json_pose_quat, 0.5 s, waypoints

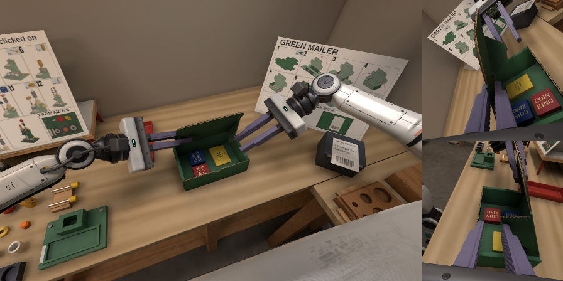R 439 -208 128, 0 82 -58, 100 2 2, 32. L 490 -51 150, 24 -89 -38, -87 -2 -50, 8. Base. Head -17 51. Camera 143 -22 553, 61 -18 -77, -29 -96 0
{"right": {"position": [0.439, -0.208, 0.128], "rotation": [0.323, -0.620, -0.635, -0.328], "gripper": 0.032}, "left": {"position": [0.490, -0.051, 0.150], "rotation": [0.200, 0.491, -0.670, 0.519], "gripper": 0.008}, "base": [0.000, 0.000, 0.000], "head": [-0.293, 0.886]}

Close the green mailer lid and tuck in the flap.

{"right": {"position": [0.425, -0.208, 0.105], "rotation": [0.324, -0.620, -0.635, -0.328]}, "left": {"position": [0.467, -0.052, 0.131], "rotation": [0.098, 0.405, -0.696, 0.584], "gripper": 0.000}, "head": [-0.294, 0.886]}
